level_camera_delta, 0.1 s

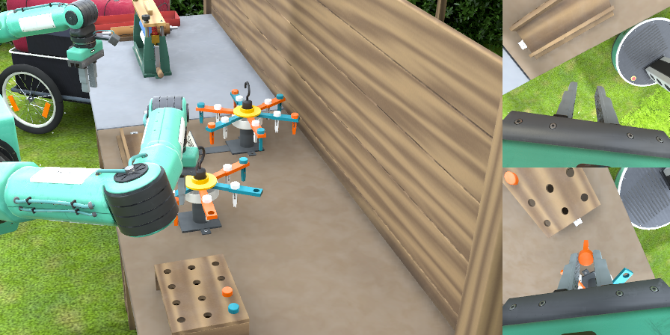R -165 828 1335, 2 100 1, -99 2 10, 21. L -456 782 1867, 1 100 0, -37 0 -93, 28. Base. Camera 1038, 0 49 87, 100 -1 0

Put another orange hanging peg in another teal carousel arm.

R469500556501537501479 L500500500500500500500 B500500500
